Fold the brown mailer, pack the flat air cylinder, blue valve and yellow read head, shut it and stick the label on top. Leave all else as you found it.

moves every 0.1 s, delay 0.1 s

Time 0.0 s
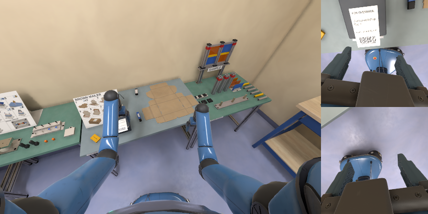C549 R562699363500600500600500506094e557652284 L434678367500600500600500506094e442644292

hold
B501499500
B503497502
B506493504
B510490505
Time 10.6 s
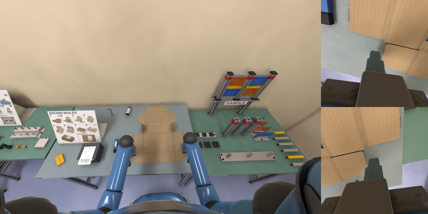C549 R550716325514599501599486506000e555660246 L448716319486599499599514505000e447660240

R497513498 L504513500
R495507499 L505508500
R494502500 L506502500
R495500500 L505499500
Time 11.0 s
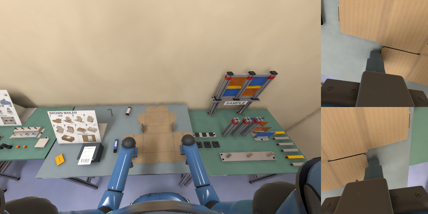C549 R548721325514599501599486506000e555660246 L449721319486599499599514505000e447660241

R496497500 L503497501
R495490500 L504490501
R493482500 L506482500
R489478500500500501500 L511478500
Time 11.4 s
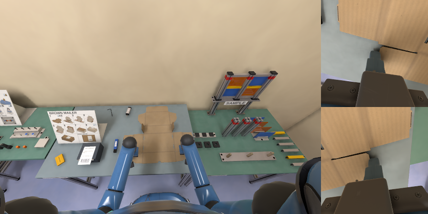C549 R547719324515599501599485506000e555660245 L450719319485599499599515506000e447660240

R484477499 L516477500
R480479499 L519479501
R477483499 L523483501
R475489499 L525489502
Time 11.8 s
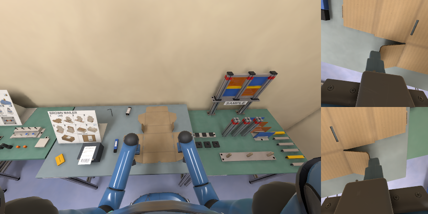C549 R542709325516599501599484506000e555660248 L455709320485599499599515506000e448660243

R473495499 L527495502
R471503499499500505500 L529503502500501495500
R471512499499500508500 L528509502500500493500
R474515500500500507500 L525512502500500493500
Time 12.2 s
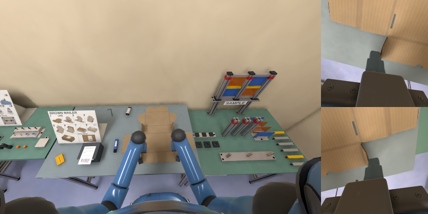C549 R531705324513599501599487505000e553660251 L466706321487599499599513505000e449660246

R477516499500499506500 L522516501501500493500
R482519498500500506500 L518520500501500494500
R486521499500500506500 L514521500500500495500
R490520499500500504500 L510520500500500496500
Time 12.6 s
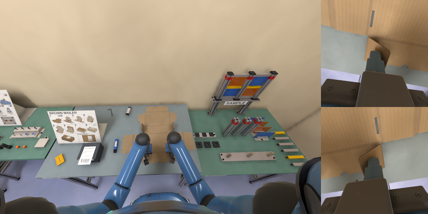C549 R521713323504600500600496505000e553660251 L476713321497600500600503506000e450660246

R494513500 L506513501
R497488500 L503489500
R499464502 L501465502
R502462510 L497462510
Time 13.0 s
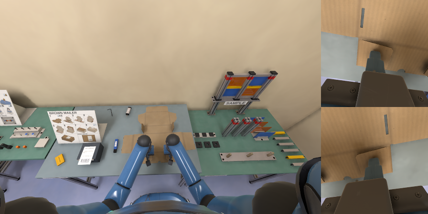C549 R518716323500600500600500505000e553660250 L479716321500600500600500506000e450660246

R504472521 L494471520
R506485534 L491484534
R509495543499500500540 L487495543500500500540
R517502540500500500540 L479502538500500500540
